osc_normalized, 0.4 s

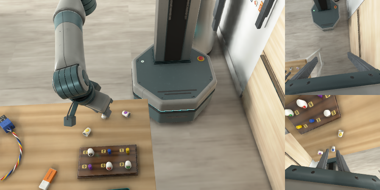R 718 -386 50, -30 18 -94, -50 -87 0, 31. L 556 51 249, 0 0 -100, 0 100 0, 128. Camera 1224 -287 797, -60 4 -80, 6 100 0

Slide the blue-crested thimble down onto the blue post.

[0.000, 0.001, 0.000, 0.002, 0.006, 0.000, 0.52, 0.000, 0.000, 0.000, 0.000, 0.000, 0.000, -1.00]
